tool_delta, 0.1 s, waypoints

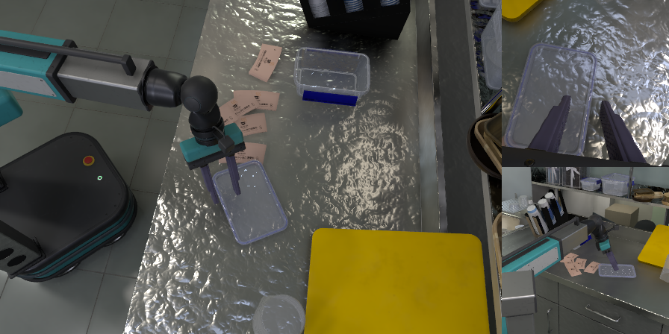R -28 923 367, 18 90 -41, -91 0 -41, 44. Camera 991, 3 90 43, 100 -3 0

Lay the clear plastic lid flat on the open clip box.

R497507516499500503500
